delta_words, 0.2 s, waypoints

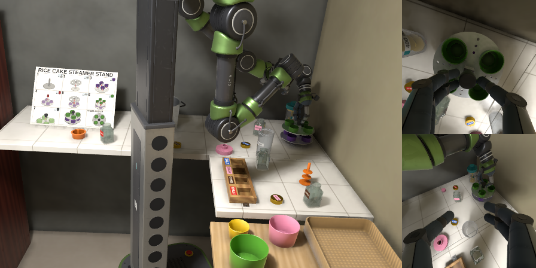R 365 462 1565, 30 64 71, 92 0 -39, 54, tips 0 -36 145, 12 35 147, -12 35 146. L 569 681 1786, 0 100 1, 25 1 -97, 32, tips 0 24 145, 12 -25 146, -12 -24 147. Base. Camera 1708, 3 41 91, 100 -8 0

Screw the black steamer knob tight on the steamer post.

R right 0 open 1t500500500i500500500m500500500 L up 1 away 1 ccw 52 open 11t500506500i500495500m500494500 B500500499
